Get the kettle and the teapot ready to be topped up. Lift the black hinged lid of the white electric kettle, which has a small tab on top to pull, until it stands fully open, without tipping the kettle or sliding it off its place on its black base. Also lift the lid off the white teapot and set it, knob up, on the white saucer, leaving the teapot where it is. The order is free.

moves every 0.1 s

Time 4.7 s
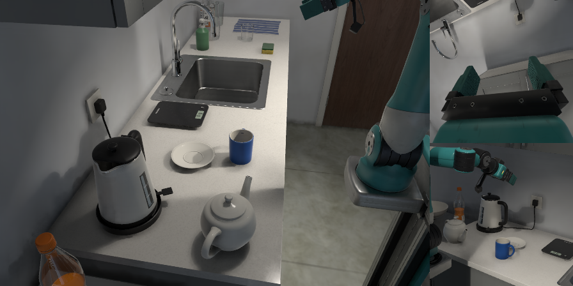C536 R563566485415550518473489404094e614543412

hold
R496504496499498500500
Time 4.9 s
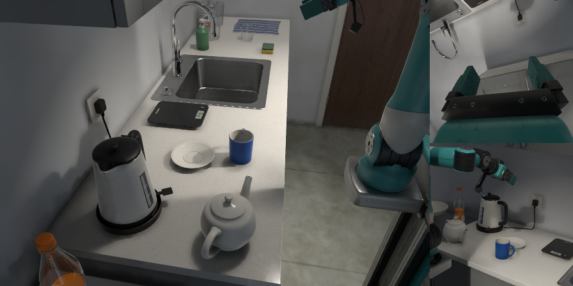C536 R563566485415550518474489404094e614543412

R490511489497495501500
R482520480495492501500
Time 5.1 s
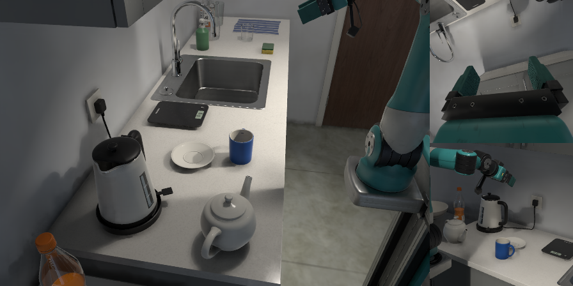C536 R560569482414549512478486404094e614543412

R475528472493491501500
R470534466491491500500
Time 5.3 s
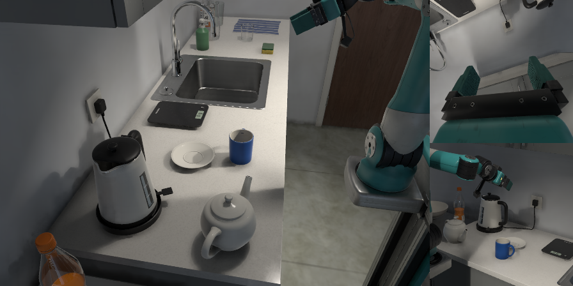C536 R554576475413549503485480403094e615543411

R469536464489492499495
R469536462489494497500
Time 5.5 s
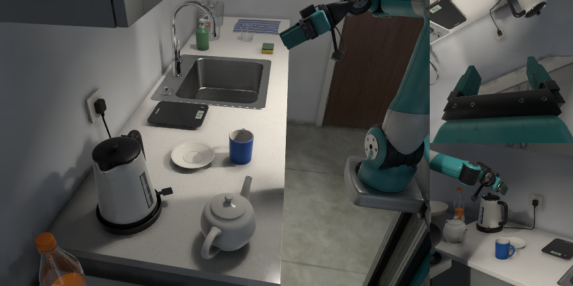C536 R547584467414550494490472405089e616543411

R469536461490496496494
R470536459491498494500
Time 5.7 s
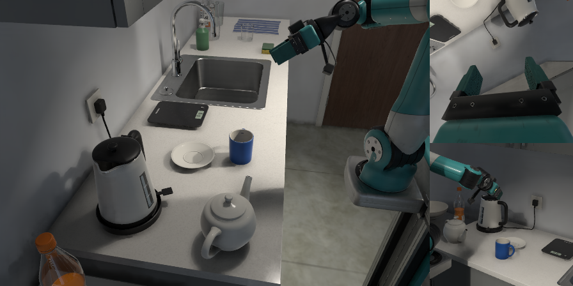C536 R540592458416552488492466406083e617543410

R472536460492500493492
R473536458494501492500
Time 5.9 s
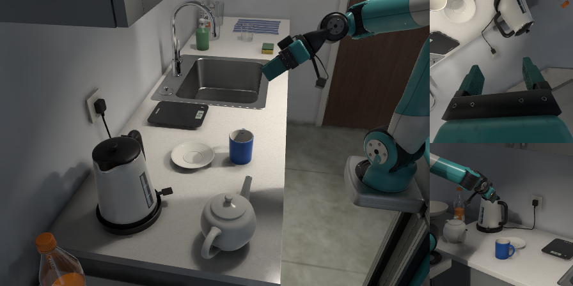C536 R534600450419556485489461409075e619543409

R474535458496502491491
R475535456499503490500
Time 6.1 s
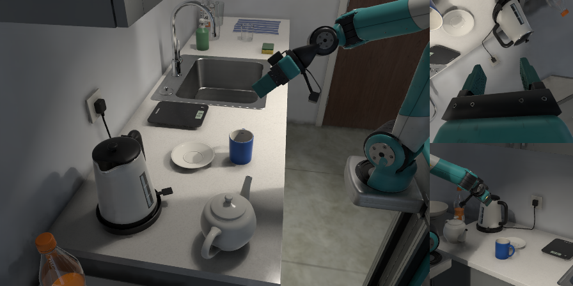C536 R528607440422561485485460410066e621543410

R477535456501504490491
R480534457504505491500
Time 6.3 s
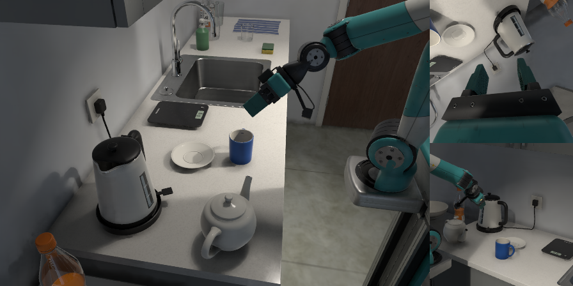C536 R523615431427567488480462410057e622543413

R482531460507506492500
R484527461510506493493
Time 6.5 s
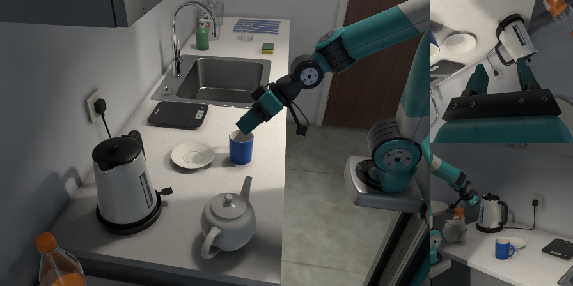C536 R520622422431572496474469409050e620543416

R485524463514506495500
R486521463517505497500
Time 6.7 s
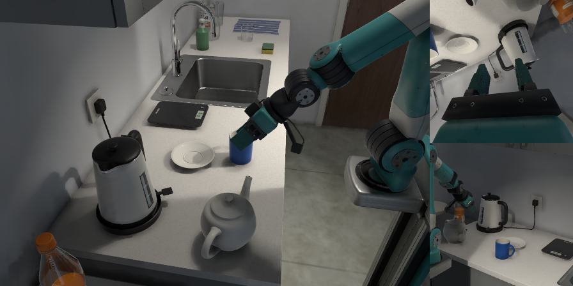C536 R517627415433574507469481407050e614543417

R487519457516498498500
R490517451513489497500
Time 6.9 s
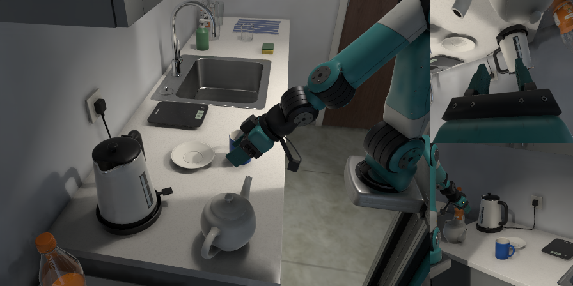C536 R514631405434574513472492404050e605543414

R494515454509485496500
R498512463505485496500
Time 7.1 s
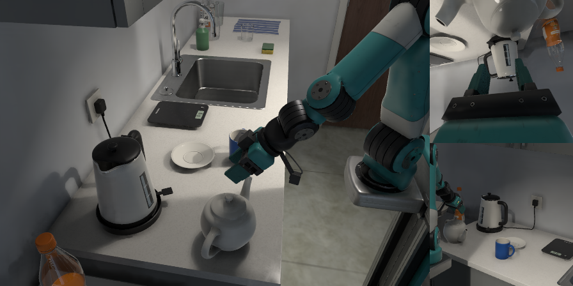C536 R513634396435576510483498401050e600544410

R500508473502487497500
R501505482501490497500
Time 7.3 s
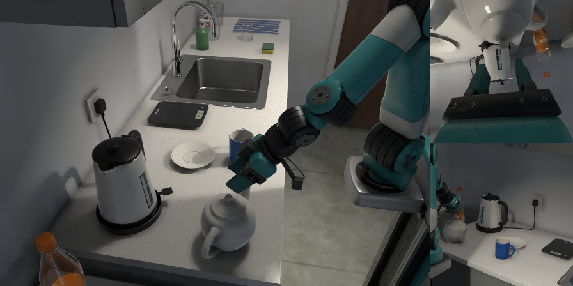C536 R513635390436577505492500400050e598545409

R501502491
R500500497500498500500
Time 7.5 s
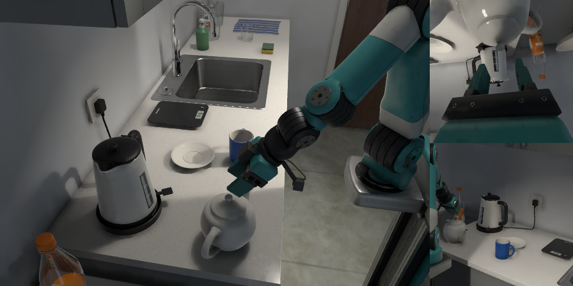C536 R513636389437578504494501400050e598545408

hold
hold
hold
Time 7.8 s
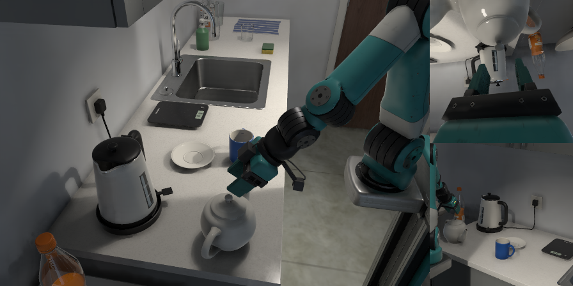C536 R513636389437577503495500400050e598545408

R495508500499500500495
R490515500499500499486
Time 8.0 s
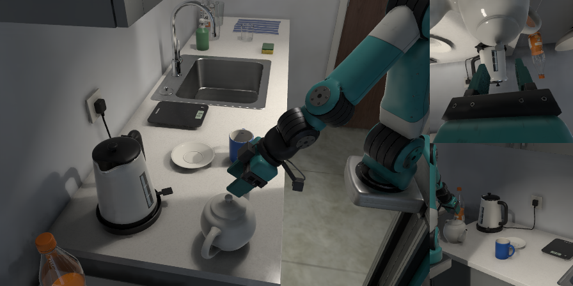C536 R512637389437577503495500400045e596545408

R487519500
R488520501
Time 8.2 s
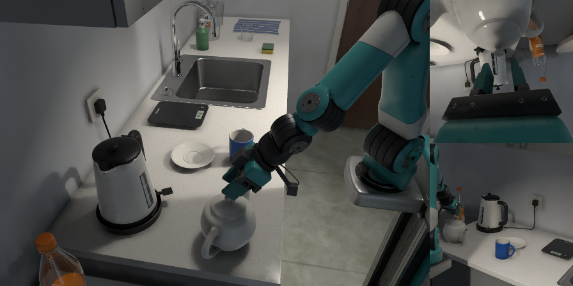C536 R510641389437578503495500400036e592547406

R491518501
R495512500
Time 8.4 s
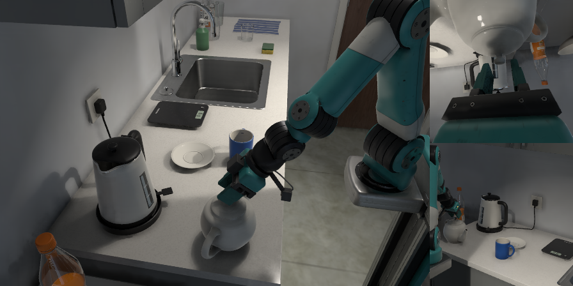C536 R507645389438578503495500400036e587548405

R498508499
R499506500
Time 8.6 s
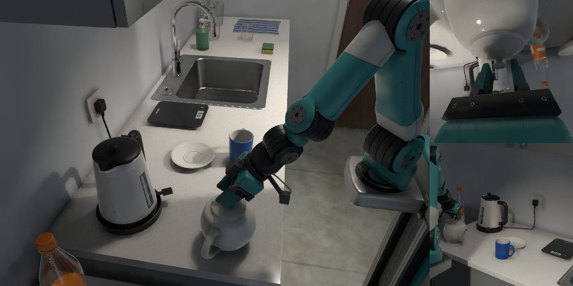C536 R507647389437578503495500400036e586549404

hold
R500501500
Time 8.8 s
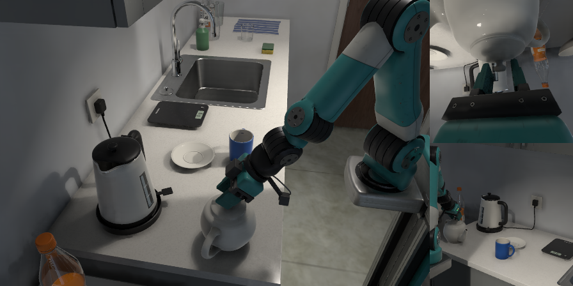C536 R507648389437578503495500400036e585549404

hold
R500500500500500500480
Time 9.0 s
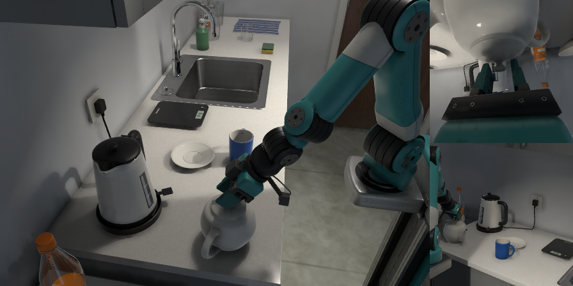C536 R507648389437578503495500400036e585549404

hold
hold
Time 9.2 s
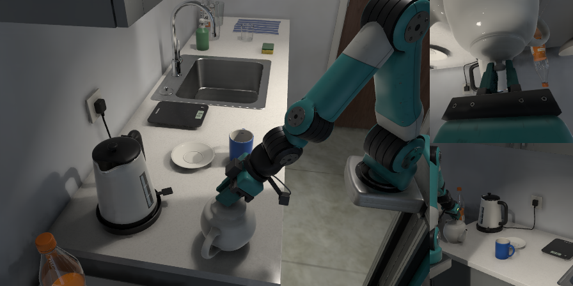C536 R507647389437578503495500400019e585549404

hold
hold
R500501500500500500496
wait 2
R500493500
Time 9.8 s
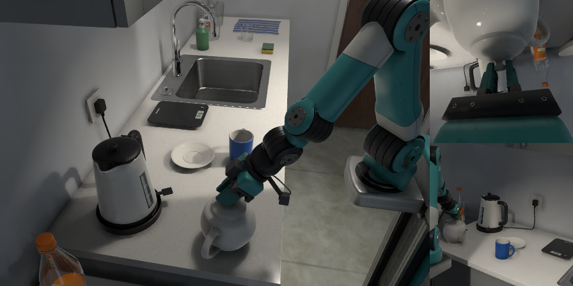C536 R507647389437578503495499400019e585549404

R500484502
R497479511500502500500
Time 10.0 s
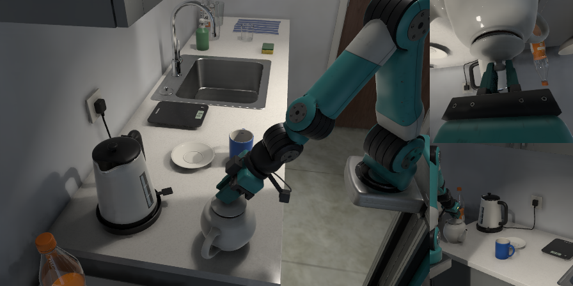C536 R507644390437578503495499400019e588548405

R492481522500503500500
R488487536500504500500
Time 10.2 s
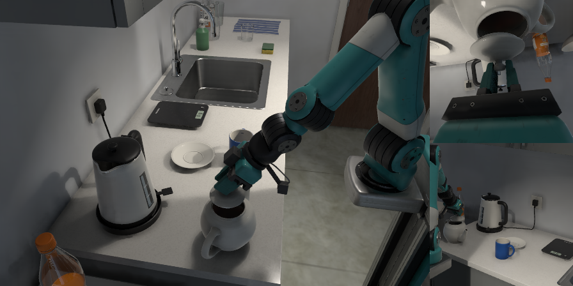C536 R505640394438578504493499400019e590547408

R485493546500505500500
R484500551500507500500
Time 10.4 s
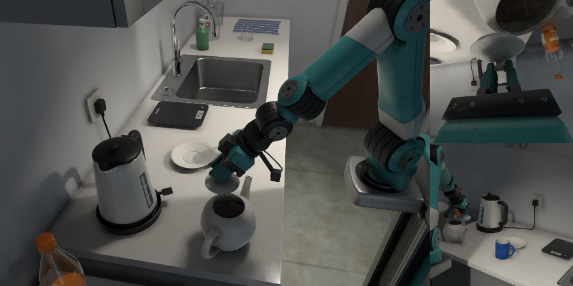C536 R502639404438578506489499401019e589547411

R484504552501508500500
R484507552501508500500
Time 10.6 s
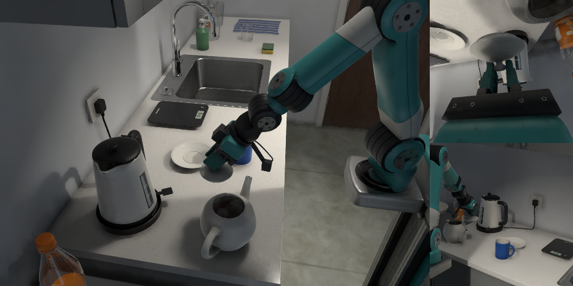C536 R498640415438578510483500401019e586548414

R484508551500509500500
R483511551500509501500
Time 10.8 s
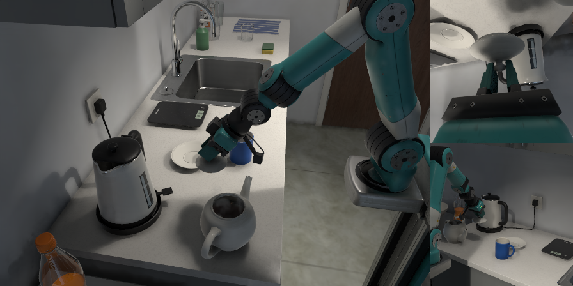C536 R495641426439578514477500403019e582549417

R484513550500509500500
R485516551500510500500
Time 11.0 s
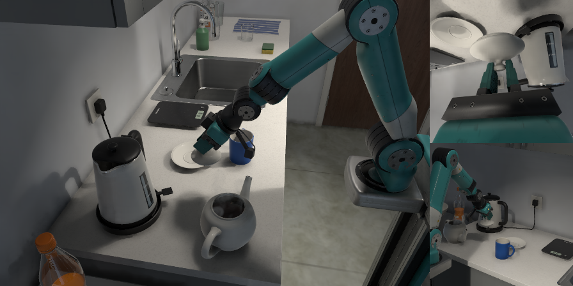C536 R491644437440578518471499404019e577551421

R485517550501509500500
R485520548501508500500
